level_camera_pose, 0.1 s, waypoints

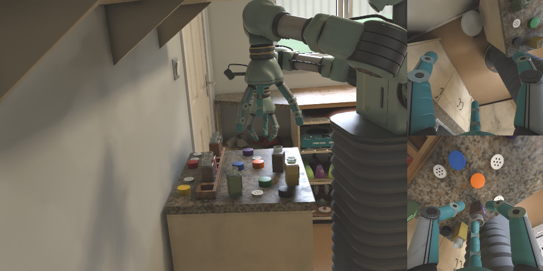R 182 434 1401, -1 100 1, 97 0 23, 45, tips 0 -30 146, 26 15 147, -26 15 146. L 130 251 945, 0 100 0, -5 0 100, 142, tips 0 82 147, 71 -41 147, -71 -41 147. Base. Camera 568, -3 28 96, 100 10 0
R545608600499600501597500523045t500500500i500500500m500500500 L533563486500600500495500600142t500500500i500500500m500500500 B500500500

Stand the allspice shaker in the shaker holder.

R556611592500600500588500548044t500501500i501500500 L532563486500600500495500600142 B501500500
